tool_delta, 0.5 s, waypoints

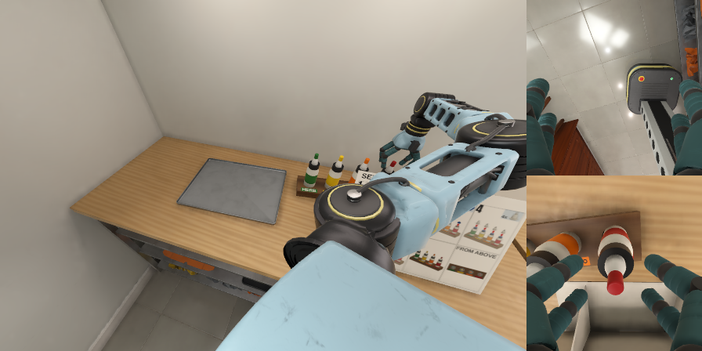R 492 430 506, 0 100 1, 96 0 -27, 54, tips 19 -35 131, 19 35 131, -19 35 131, -19 -35 131. L -527 361 -126, 0 100 0, 58 0 81, 112, tips 19 66 131, 19 -66 131, -19 -66 131, -19 66 131. Base. Head -54 44. Camera 626, 0 70 72, 100 0 0

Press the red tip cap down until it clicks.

R501501409500500500501t500499500i500500500m500500500r500500500 L500502500500500500500 B500500500 E501500
